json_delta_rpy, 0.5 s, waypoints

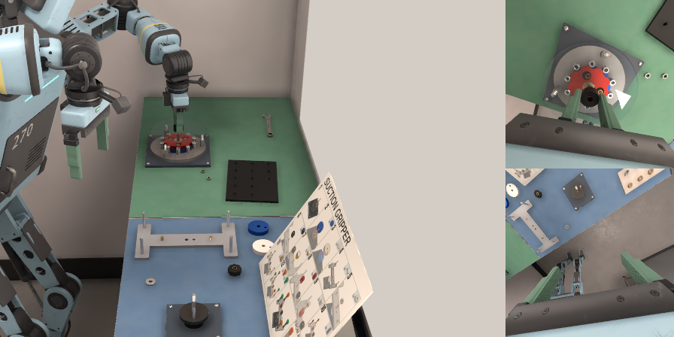R 436 -345 390, 0 0 -100, 0 -100 0, 110. L 358 406 93, 0 0 -100, 48 -88 0, 31. Base. Camera 986 -1413 1047, -18 85 -50, 97 23 4

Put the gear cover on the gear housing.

{"right": {"position": {"x": -0.2, "y": -0.4, "z": 0.0}}, "left": {"position": {"x": -0.7, "y": -0.5, "z": -11.9}, "grip": 0.00}, "base": {"forward": 0.0, "left": -0.1, "turn_left": 0.0}}
